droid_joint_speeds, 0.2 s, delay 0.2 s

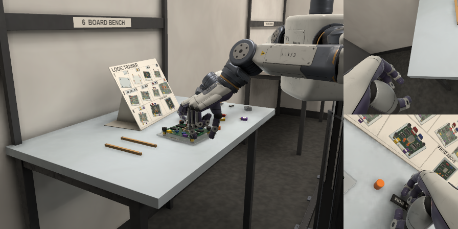R joints 19 66 -45 124 18 -79 86, 456 -350 1, 3 -2 -100, 85 -53 4, 15, tips 17 26 106, 17 68 108, 6 43 74, -10 40 66, -22 39 60. L joints 79 80 -82 130 57 -67 56, 471 310 163, -1 0 -100, -100 0 1, 16, tips 15 -25 124, 15 -68 126, 7 -44 74, -10 -41 66, -21 -39 60. Torso joints 675. Base. Camera 573 1092 433, -3 -96 -27, -100 3 0

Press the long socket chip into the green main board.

[0.00, 0.00, 0.00, 0.00, 0.00, 0.00, 0.00, 0.86, 0.002, 0.013, 0.000, 0.000, -0.013, 0.000, 0.000, 0.000, 0.000, 0.000, 0.000, 0.000, 0.000, 0.000, 0.000, 0.00, 0.00, 0.00, 0.00, 0.00, 0.00, 0.00, 0.84, 0.000, 0.000, 0.000, 0.000, 0.000, 0.000, 0.000, 0.000, 0.000, 0.000, 0.000, 0.000, 0.000, 0.000, 0.000, 0.000, 0.000, 0.000, 0.00]
